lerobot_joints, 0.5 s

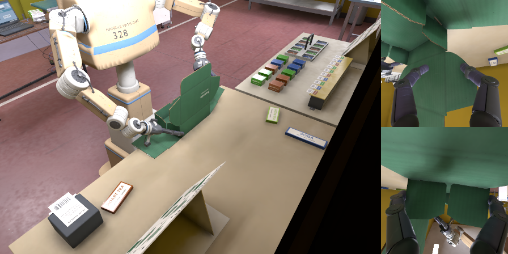R joints 64 33 -115 65 -3 39 -42, 423 -120 29, 4 85 -52, -100 1 -6, 126, tips 0 -81 141, 0 92 135. L joints 66 43 -87 114 -35 -39 9, 462 127 141, 58 -42 -70, 57 82 -3, 64, tips 0 40 146, 0 -41 147. Torso joints 607. Base. Camera 1100 -811 831, -48 60 -64, 79 62 -1
{"right_j1.pos": 64.2, "right_j2.pos": 33.2, "right_j3.pos": -115.1, "right_j4.pos": 65.0, "right_j5.pos": -3.1, "right_j6.pos": 38.9, "right_j7.pos": -42.5, "right_grip.pos": 100, "right_thumb_x.pos": 0.0, "right_thumb_y.pos": -80.5, "right_thumb_z.pos": 141.2, "right_index_x.pos": 0.0, "right_index_y.pos": 91.6, "right_index_z.pos": 134.9, "left_j1.pos": 66.4, "left_j2.pos": 43.3, "left_j3.pos": -87.2, "left_j4.pos": 114.3, "left_j5.pos": -34.7, "left_j6.pos": -38.6, "left_j7.pos": 9.1, "left_grip.pos": 51, "left_thumb_x.pos": 0.0, "left_thumb_y.pos": 40.2, "left_thumb_z.pos": 145.7, "left_index_x.pos": 0.0, "left_index_y.pos": -40.7, "left_index_z.pos": 146.6, "t1.pos": 607.1, "forward.pos": 0.0, "left.pos": 0.0, "turn_left.pos": 0.0}

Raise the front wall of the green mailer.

{"right_j1.pos": 64.1, "right_j2.pos": 33.2, "right_j3.pos": -115.1, "right_j4.pos": 64.8, "right_j5.pos": -3.4, "right_j6.pos": 39.2, "right_j7.pos": -42.2, "right_grip.pos": 100, "right_thumb_x.pos": 0.0, "right_thumb_y.pos": -79.3, "right_thumb_z.pos": 143.7, "right_index_x.pos": 0.0, "right_index_y.pos": 79.1, "right_index_z.pos": 144.2, "left_j1.pos": 62.9, "left_j2.pos": 51.7, "left_j3.pos": -87.0, "left_j4.pos": 118.9, "left_j5.pos": -26.7, "left_j6.pos": -37.4, "left_j7.pos": 0.0, "left_grip.pos": 52, "left_thumb_x.pos": 0.0, "left_thumb_y.pos": 41.7, "left_thumb_z.pos": 146.6, "left_index_x.pos": 0.0, "left_index_y.pos": -40.9, "left_index_z.pos": 146.8, "t1.pos": 607.2, "forward.pos": 0.0, "left.pos": 0.0, "turn_left.pos": 0.0}
